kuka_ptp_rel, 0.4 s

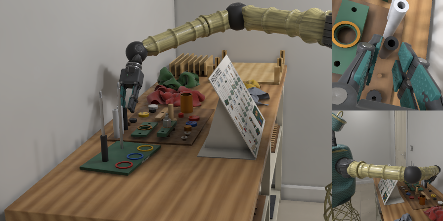R joints 98 69 69 87 -54 -52 -57, 819 -467 94, 30 53 -79, 87 -50 0, 28. Torso joints 675. Base. Camera 1097 1525 643, -20 -94 -27, -97 22 -4

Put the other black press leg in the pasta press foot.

PTP_REL {A1 -1.61, A2 -2.00, A3 -0.86, A4 -0.70, A5 0.49, A6 2.70, A7 -0.31}
